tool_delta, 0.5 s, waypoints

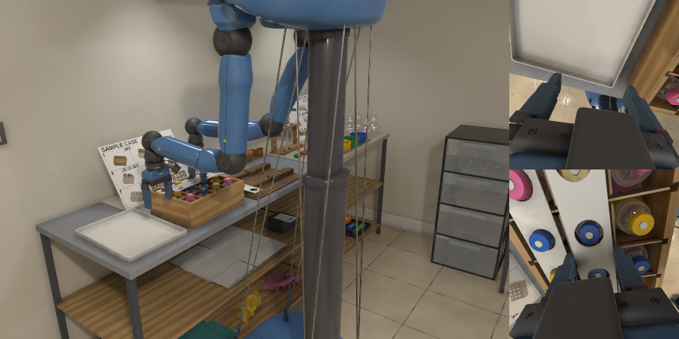R -257 600 1713, 0 100 0, 80 0 -61, 56. L -366 590 1444, 0 100 1, 54 0 84, 94. Base. Camera 740, -1 32 95, 100 3 0

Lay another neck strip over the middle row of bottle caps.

R495500501500499500498 L500500500 B500500500
